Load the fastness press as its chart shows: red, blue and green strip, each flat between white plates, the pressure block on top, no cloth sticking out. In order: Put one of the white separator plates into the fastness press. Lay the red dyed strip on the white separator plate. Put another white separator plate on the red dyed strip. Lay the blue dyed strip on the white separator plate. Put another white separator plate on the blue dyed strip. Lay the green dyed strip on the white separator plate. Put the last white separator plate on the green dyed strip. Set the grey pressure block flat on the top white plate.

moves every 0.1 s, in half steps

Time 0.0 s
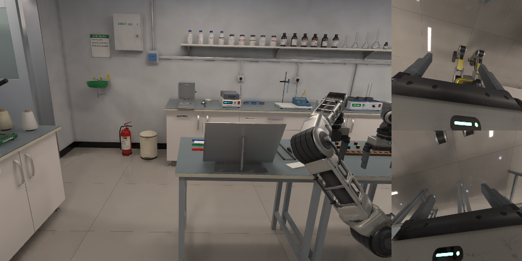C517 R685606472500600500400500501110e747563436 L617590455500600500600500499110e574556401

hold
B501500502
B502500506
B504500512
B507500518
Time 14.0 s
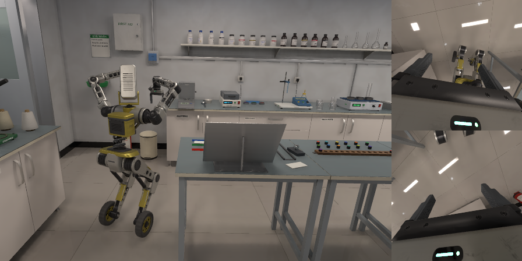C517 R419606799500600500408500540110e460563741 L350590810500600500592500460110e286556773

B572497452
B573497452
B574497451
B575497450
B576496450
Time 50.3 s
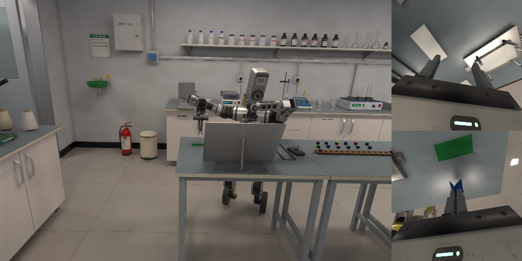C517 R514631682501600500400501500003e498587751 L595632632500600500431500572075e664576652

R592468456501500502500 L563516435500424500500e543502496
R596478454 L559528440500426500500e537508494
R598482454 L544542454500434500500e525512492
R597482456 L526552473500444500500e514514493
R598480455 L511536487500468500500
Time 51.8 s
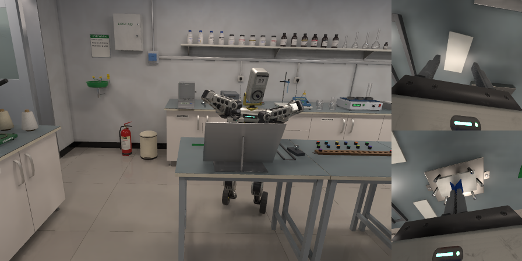C517 R571633656500600500400500501003e525572711 L609642618500600500401500511075e672578651

hold
R500516500 L500516500
R500532500 L500530500
R500542500 L500540500
R500542500 L500540500
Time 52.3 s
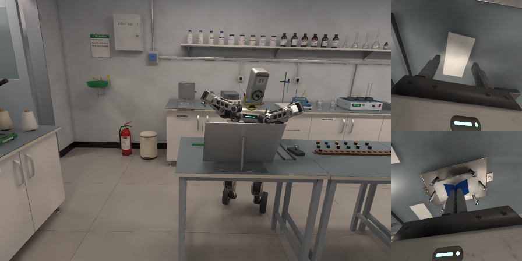C517 R571640656500600500400500500003e524574710 L608649618500600500401500511075e672581649

R500536500 L500534500
R500528500499500498511 L500524500500500500495
R500516500 L500512500
R500508500500500500513 L500504500500500500480
R500504500
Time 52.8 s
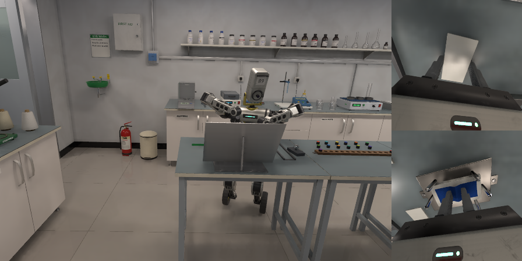C517 R571644656500600500400500500021e523577709 L609653618500600500401500511059e672583648

R500502500500500500507
R500504500
hold
hold
R500500500 L500498500
R500478500e507486505 L500486500
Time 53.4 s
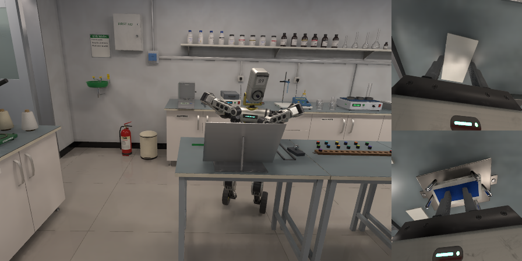C517 R571644656500600500400500501028e523577709 L609653618500600500401500511059e672583648

R500456500 L500472500
R501442502 L500464500e500480509
R500446500 L500466500
R500468500 L500480500
R500490500
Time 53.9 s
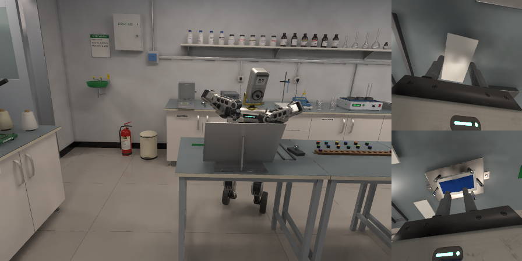C517 R571632656500600500400500500028e525572711 L609645618500600500401500511059e672580650

hold
hold
R470500502 L496470505
R439500505501500502503 L489440513500502500500
R416500508 L473434530499512498500
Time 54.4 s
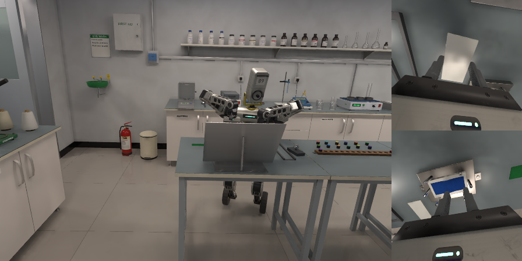C517 R562632656500600500400500500031e522573714 L607637619500600500401500513059e672577651

R409500507 L458446545499526498500
R404502507 L446466556500548500500e465482511
R404502510500500500503 L443486559500566500500e462490509
R404500510 L443498559500574500500e460500505
R403500508 L441502560502574499500e459506503
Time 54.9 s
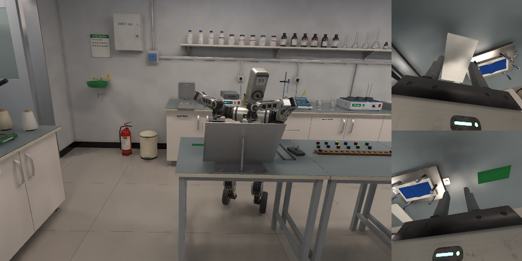C517 R536632658500600500400500500034e510578724 L592631635500600499422501562059e662574654

R404500507 L441502560502574499500e457508504
R404504507500502500503 L441504560500574500500e454508506
R407514508 L443504559501574502500e452510507
R413526507 L443502559501572502500e451510510
R437542506 L447504555500568500500e452512512
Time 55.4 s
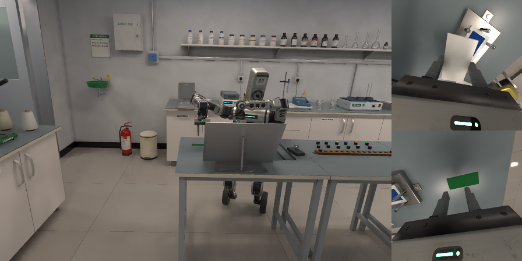C517 R512636660501600500400501501037e504584731 L576632651500600500480500598059e649576655

R465550502 L455504548500558500500e456510512
R487534500 L474502527500534500500
L491500509
R500500500
hold
R500502500 L500502500
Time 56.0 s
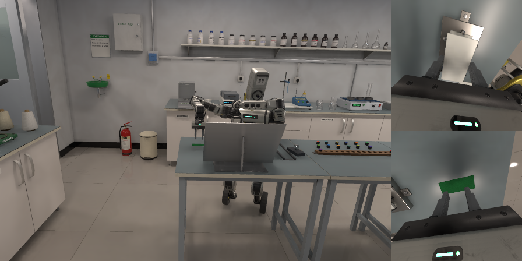C517 R509642660500600500400500501037e502587732 L571632656500600500501500600059e643578657

R500514500 L500510500
R500530500 L500524500
R500540500 L499536498
R500540500 L500544500
R500534500 L500538500
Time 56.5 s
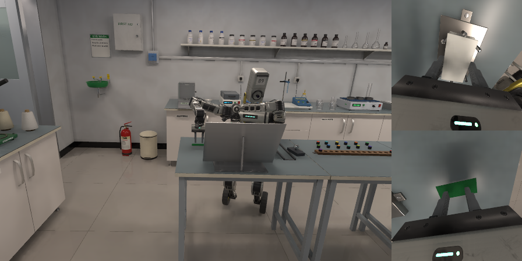C517 R509650660500600500400500501037e501590732 L571640656500600500501500600059e643581655

R500526500500500500496 L502528499
R500514500 L500516500
R500508500500500500488 L500508500500500500516
hold
R498506501500500500490
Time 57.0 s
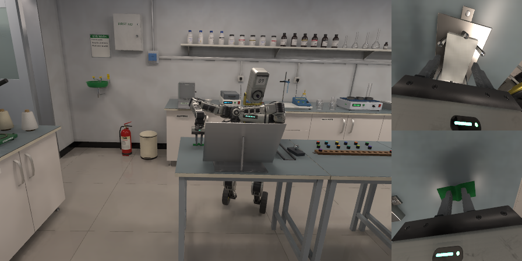C517 R509653660500600500400500501022e501591732 L571644656500600500501500600075e643583654

hold
R500508500502500499494 L500494500
R500508500503500501494 L500468500e502482508
R500506500 L504440498e509470513
R501508502500500500500e503496501 L528432492e530468505
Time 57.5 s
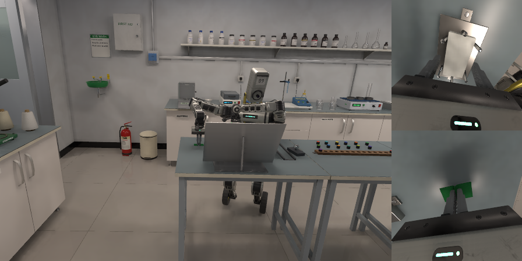C517 R509653660500600500400499501004e501591731 L571637656500600499501501600075e643579656

L557444484500498500496e557472493
R500504500 L580470476500496500500e579480483
R500496500502500499495 L593494474502494499495e592492481
R501466502 L599506473502492499500e597500483
R504432500 L599506473500492500496e598504489
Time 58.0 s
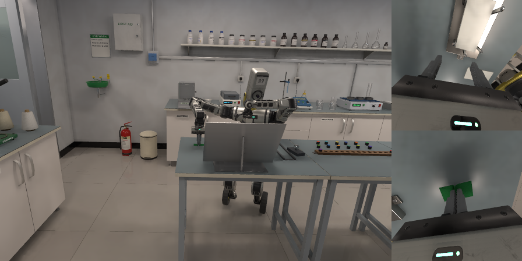C517 R509652660500600501400500501003e501589732 L590630651500600500497500600068e665575652

R520410499 L599504473500494500500e597508495
R538406496 L601506472501494497497e595512500
R563418494 L601506472501494497500e593516505
R584438492 L599506473500494500497e592520513
R597458492 L599506473500494500500e591522518
